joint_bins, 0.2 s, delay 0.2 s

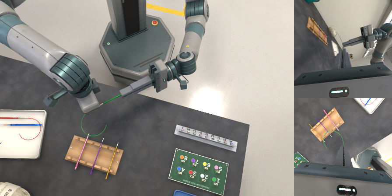R joints 113 56 -109 84 102 -92 116, 638 -464 1017, 0 0 -100, -100 0 0, 2. L joints 49 -12 -40 68 -85 49 -161, 638 -350 1007, -1 -100 0, -17 0 99, 4. Torso joints 654. Camera 947 -422 1775, -31 17 -94, 48 88 0

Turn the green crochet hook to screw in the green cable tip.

128 128 128 128 128 128 128 0 128 128 128 128 128 128 128 0 128
